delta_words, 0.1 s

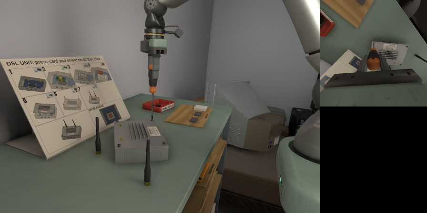R -20 102 761, 0 100 0, 38 0 -92, 31. Base. Camera 322, 1 28 96, 100 -4 0

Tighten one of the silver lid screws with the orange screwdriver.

R right 1 up 5 near 1 ccw 25 close 9
